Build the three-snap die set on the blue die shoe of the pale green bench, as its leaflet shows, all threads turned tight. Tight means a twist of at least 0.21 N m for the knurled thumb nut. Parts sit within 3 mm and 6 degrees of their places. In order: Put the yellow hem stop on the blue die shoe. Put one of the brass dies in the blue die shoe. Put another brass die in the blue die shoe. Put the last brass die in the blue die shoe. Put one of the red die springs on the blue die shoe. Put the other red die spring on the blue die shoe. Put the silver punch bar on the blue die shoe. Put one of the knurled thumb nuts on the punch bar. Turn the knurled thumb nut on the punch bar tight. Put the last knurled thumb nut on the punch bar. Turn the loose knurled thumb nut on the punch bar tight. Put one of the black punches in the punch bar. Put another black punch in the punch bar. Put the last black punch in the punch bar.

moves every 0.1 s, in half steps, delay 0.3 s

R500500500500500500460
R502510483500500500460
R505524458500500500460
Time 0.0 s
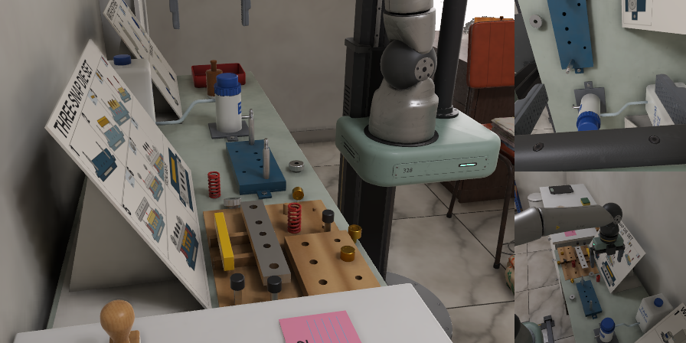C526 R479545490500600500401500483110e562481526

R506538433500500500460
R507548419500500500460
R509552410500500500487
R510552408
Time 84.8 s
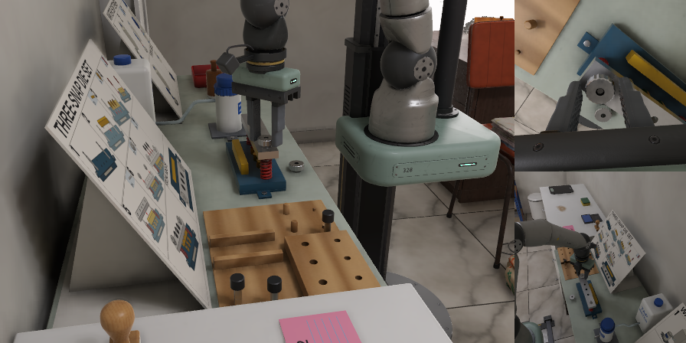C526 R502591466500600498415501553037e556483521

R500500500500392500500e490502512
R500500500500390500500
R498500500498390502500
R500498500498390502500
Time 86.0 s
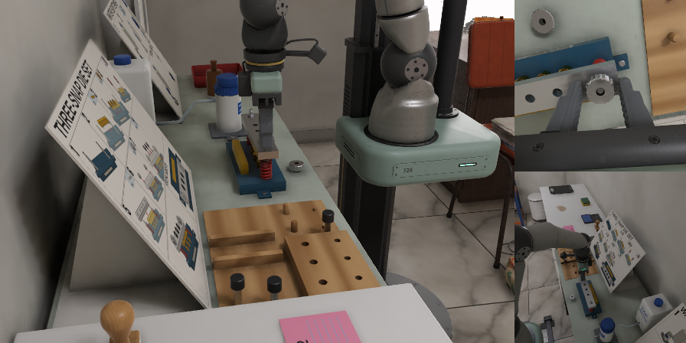C526 R502591467501600499504499400037e551484526

hold
R500500500500508500500
R500500500500548500500
R500500500500588500500
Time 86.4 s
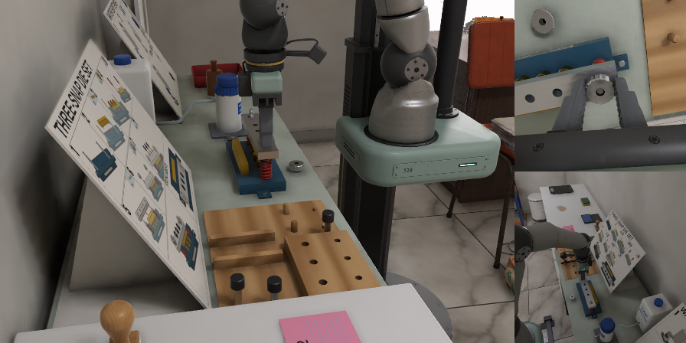C526 R502591467501600499504499400029e551484526

R500500500500606498500
R500500500502610498500
R500500500502610498500
R500500500502610498500
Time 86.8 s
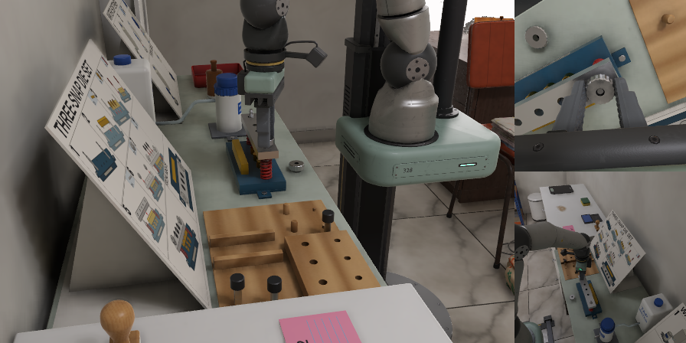C526 R502591467500600499470499405029e552483525

R500500500502610498500
R500500500502610498500
R500500500500610498500
R500500500500610498500
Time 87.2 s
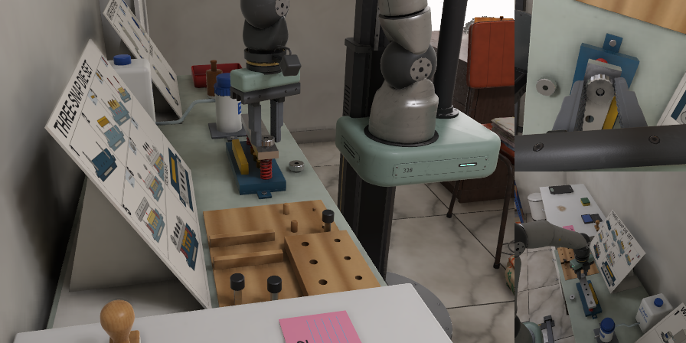C526 R502591467500600498409500459029e554483523

R500500500499610496500e500500498
R500500500499610496500
R500500500500610498500
R500500500500610498500
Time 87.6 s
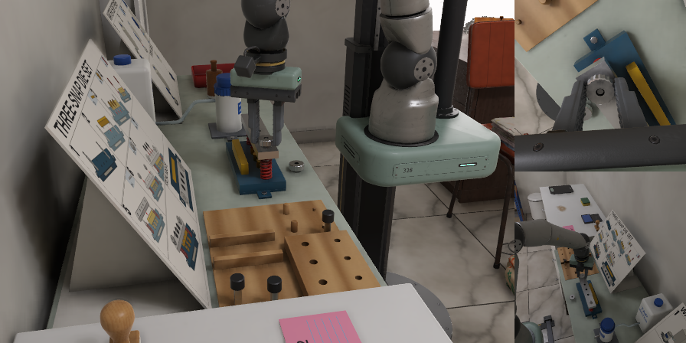C526 R502591467500600499413500549029e556483521

R500500500500610498500
R500500500500610498500
R500500500500610498500
R500500500500610498500
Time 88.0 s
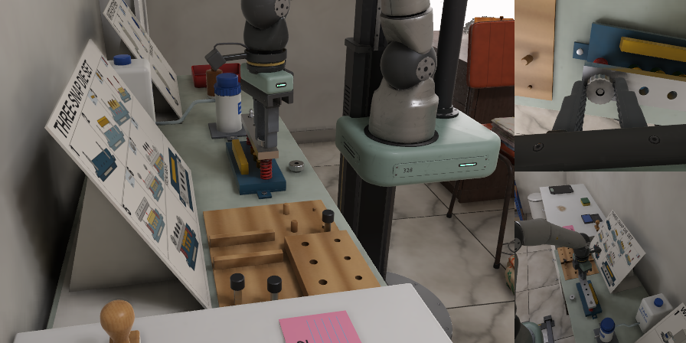C526 R502591467500600499468501595029e557483520

R500500500500610498500e500500500
R500500500500610498500
R500500500502610498500
R500500500502610498500
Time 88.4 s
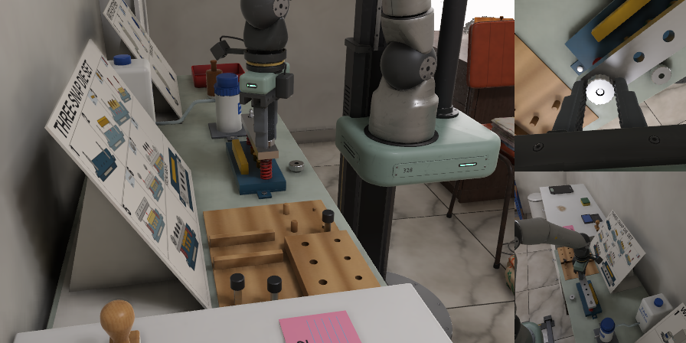C526 R502591467500600499549501587029e558483518

R500500500500610498500
R500500500500610498500
R500500500500610498500
R500500500500602498500
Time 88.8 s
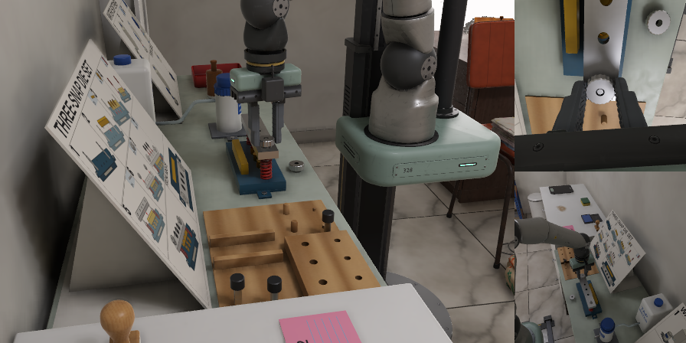C526 R502591467500600499598500522029e559483517

R500500500500562498500
R500500500500522498500
hold
hold
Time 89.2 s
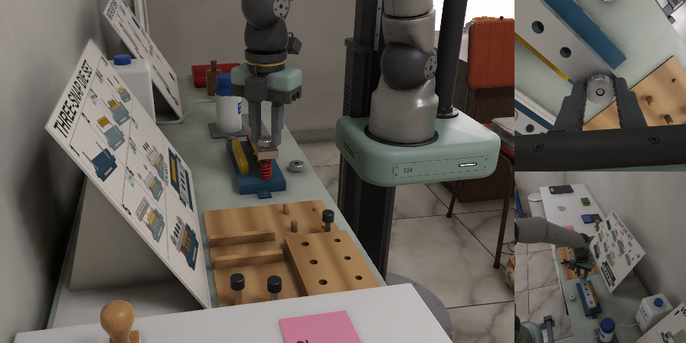C526 R502591467500600499583500444028e560483516

R500500500500500498510
R500500500500500498508
R500500500500492500500
R502500500500454500500
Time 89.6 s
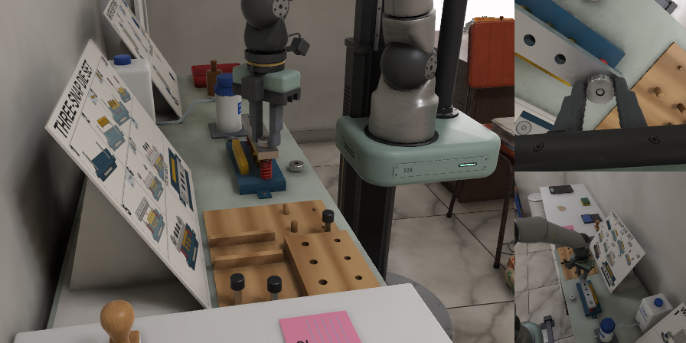C526 R502591467500600499577499436028e560483516

R502500500498412500500
R500500500498394502500e492500510
R500500500500390502500
R498500500500390502500
